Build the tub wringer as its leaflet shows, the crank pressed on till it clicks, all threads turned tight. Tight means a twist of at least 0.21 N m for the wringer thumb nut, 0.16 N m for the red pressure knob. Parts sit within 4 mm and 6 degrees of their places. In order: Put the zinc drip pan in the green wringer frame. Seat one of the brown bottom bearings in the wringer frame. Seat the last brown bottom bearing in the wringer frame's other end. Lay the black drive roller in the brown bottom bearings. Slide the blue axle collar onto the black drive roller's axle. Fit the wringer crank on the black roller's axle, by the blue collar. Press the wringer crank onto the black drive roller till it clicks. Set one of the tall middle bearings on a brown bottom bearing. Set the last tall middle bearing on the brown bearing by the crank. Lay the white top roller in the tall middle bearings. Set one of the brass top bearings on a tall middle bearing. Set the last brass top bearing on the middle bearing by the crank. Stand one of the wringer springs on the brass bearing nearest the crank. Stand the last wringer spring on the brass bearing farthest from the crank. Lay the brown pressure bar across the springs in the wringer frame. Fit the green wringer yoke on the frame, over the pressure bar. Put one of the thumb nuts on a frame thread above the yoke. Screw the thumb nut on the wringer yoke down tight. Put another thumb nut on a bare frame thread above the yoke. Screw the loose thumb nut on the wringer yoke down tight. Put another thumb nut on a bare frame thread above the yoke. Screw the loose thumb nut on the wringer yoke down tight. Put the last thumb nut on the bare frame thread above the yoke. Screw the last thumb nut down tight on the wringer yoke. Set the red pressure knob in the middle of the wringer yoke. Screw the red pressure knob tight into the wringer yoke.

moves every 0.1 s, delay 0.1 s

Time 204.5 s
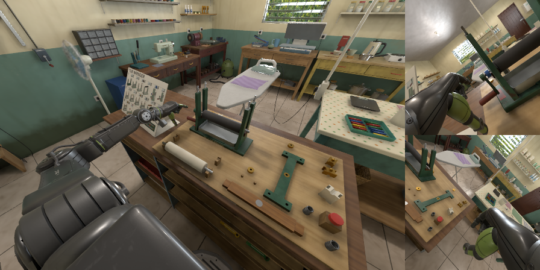C543 R610543245500600499537501593025t515519624i515575625m506543574r490540566l479539560e618548172 L466605406539580545449560438071t515512623i515394624m507457574r490459566l479461559e396585306 E536542

Le528540496
L500499499e532536497
Le535533499
Lt500499500i500503501e538530501
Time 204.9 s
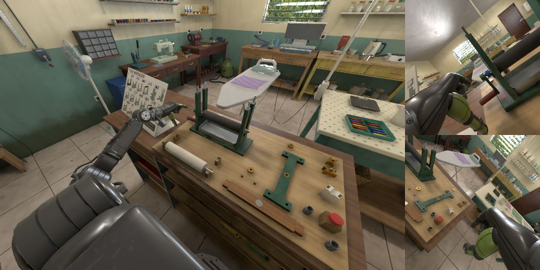C543 R610543245500600499537501593025t515519624i515575625m506543574r490540566l479539560e618548172 L466606405540580545449560438071t515512623i515394624m507457574r490459566l479461559e407602303 E536542

L505495503496500501500t500489501i500517502e530514511
L513486509491499503500t500484501e516492524
L521478515486499504500t500485501i500513500e509473537
L526474518482499505500t500488500i500510500e506458545
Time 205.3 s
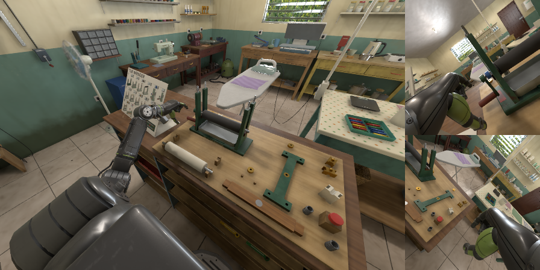C543 R610543245500600499537501593025t515519624i515575625m506543574r490540566l479539560e618548172 L469603407538584540448555435054t515502624i515409626m507457574r490459566l479461559e419608308 E536542

L527472519481499506500t500487500i500511500e513453546
L523475517483499505500t500487500i500512500e522458540
L519479513487499504500t500489500i500511500
L511486507493499502500t500491500i500513500
